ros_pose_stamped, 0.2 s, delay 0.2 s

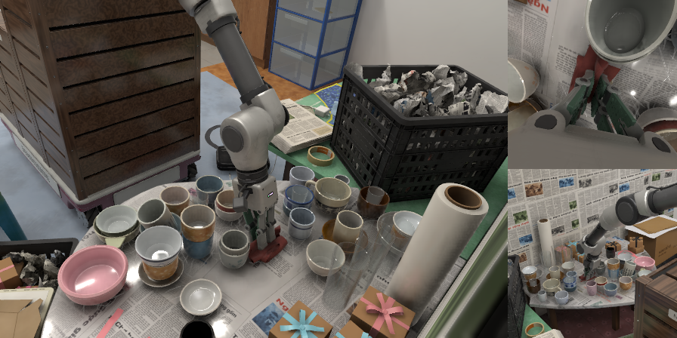R 1021 -91 26, 30 2 -95, -95 -8 -30, 8. Camera 1368 -547 630, -53 61 -59, 71 70 9
pose: {position: {x: 1.0214, y: -0.0909, z: 0.0256}, orientation: {x: -0.726, y: 0.670, z: -0.105, w: 0.112}}
gripper: {position: 0.0079}

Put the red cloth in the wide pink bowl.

pose: {position: {x: 0.9791, y: -0.0974, z: 0.0255}, orientation: {x: -0.734, y: 0.677, z: -0.035, w: 0.037}}
gripper: {position: 0.0052}
